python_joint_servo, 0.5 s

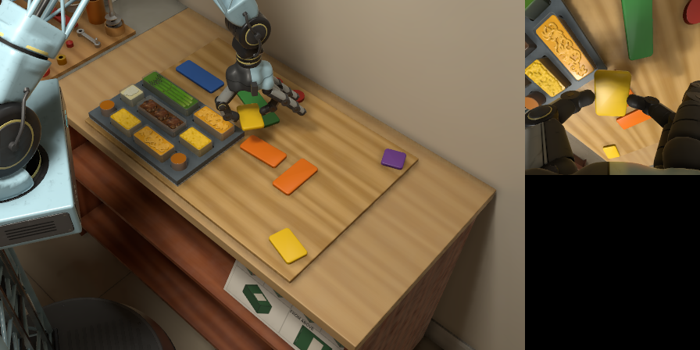R joints -37 46 -11 111 19 23 15, 605 285 116, 3 0 -100, 100 -7 3, 51, tips 0 -41 165, 30 124 158, 0 33 161, -30 126 155. Torso joints 643. Base. Camera 280 -861 1243, 20 63 -75, 96 -28 2
arm.servo_j([-0.648, 0.810, -0.199, 1.940, 0.338, 0.399, 0.267])
arm.gripper.move(0.051)
arm.move_thumb(0.000, -0.041, 0.165)
arm.move_index(0.030, 0.124, 0.158)
arm.move_middle(0.000, 0.033, 0.161)
arm.move_ring(-0.030, 0.126, 0.155)
torso.move(0.643)
base.move(0.000, 0.000, 0.000)

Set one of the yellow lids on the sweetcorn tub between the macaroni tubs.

arm.servo_j([-0.682, 0.735, -0.060, 2.183, 0.163, 0.227, -0.003])
arm.gripper.move(0.049)
arm.move_thumb(0.000, -0.040, 0.164)
arm.move_index(0.030, 0.126, 0.155)
arm.move_middle(0.000, 0.032, 0.160)
arm.move_ring(-0.030, 0.127, 0.155)
